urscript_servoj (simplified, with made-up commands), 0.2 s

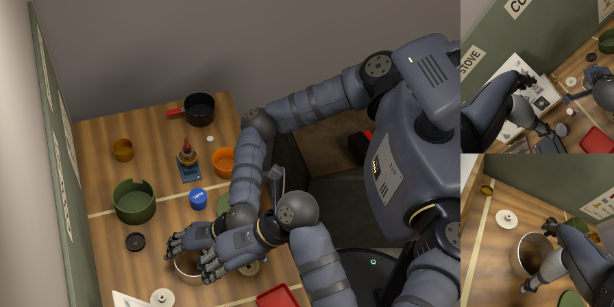R joints 61 6 -74 91 24 -101 87, 546 39 59, -2 1 -100, 96 -29 -2, 96, tips 15 -13 123, 24 125 114, 4 120 124, -15 126 113, -28 104 102. L joints 100 52 -69 122 76 -98 66, 480 185 329, 0 0 -100, -100 0 0, 96, tips 15 12 123, 21 -106 124, 4 -106 125, -13 -107 122, -28 -104 102. Torso joints 703. Base. Camera 561 717 1425, -8 -58 -81, -99 12 1
right: servoj([1.0614, 0.1086, -1.2983, 1.5800, 0.4168, -1.7675, 1.5207])
right: rq_move(0)
right: set_thumb([0.015, -0.013, 0.123])
right: set_index([0.024, 0.125, 0.114])
right: set_middle([0.004, 0.120, 0.124])
right: set_ring([-0.015, 0.126, 0.113])
right: set_little([-0.028, 0.104, 0.102])
left: servoj([1.7427, 0.9051, -1.2022, 2.1276, 1.3194, -1.7086, 1.1521])
left: rq_move(0)
left: set_thumb([0.015, 0.012, 0.123])
left: set_index([0.021, -0.106, 0.124])
left: set_middle([0.004, -0.106, 0.125])
left: set_ring([-0.013, -0.107, 0.122])
left: set_little([-0.028, -0.104, 0.102])
set_torso([0.703])
set_base([0.000, 0.000, 0.0000])

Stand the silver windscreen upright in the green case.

right: set_thumb([0.017, -0.001, 0.125])
right: set_middle([0.004, 0.113, 0.126])
set_base([0.000, 0.000, 0.0004])
